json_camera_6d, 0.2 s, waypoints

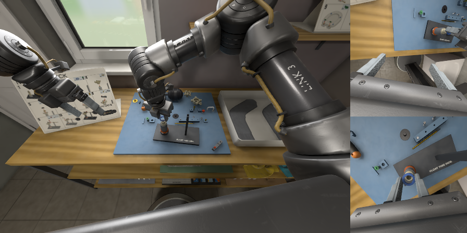R -60 5 557, 7 49 87, 93 28 -24, 31. L -306 -15 411, 30 58 76, 94 -4 -34, 110. Base. Head -9 50. Camera 1400, 0 -65 -76
{"right": {"position": [-0.060, 0.005, 0.557], "rotation": [0.361, -0.824, 0.436, 0.930, 0.282, -0.236], "gripper": 0.031}, "left": {"position": [-0.306, -0.015, 0.411], "rotation": [0.168, -0.815, 0.555, 0.938, -0.041, -0.344], "gripper": 0.110}, "base": [0.000, 0.000, 0.000], "head": [-0.163, 0.865]}

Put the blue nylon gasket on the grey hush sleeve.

{"right": {"position": [-0.059, 0.010, 0.562], "rotation": [0.357, -0.840, 0.410, 0.930, 0.278, -0.241], "gripper": 0.027}, "left": {"position": [-0.306, -0.015, 0.411], "rotation": [0.168, -0.815, 0.555, 0.938, -0.041, -0.344], "gripper": 0.110}, "base": [0.000, 0.000, 0.000], "head": [-0.163, 0.865]}
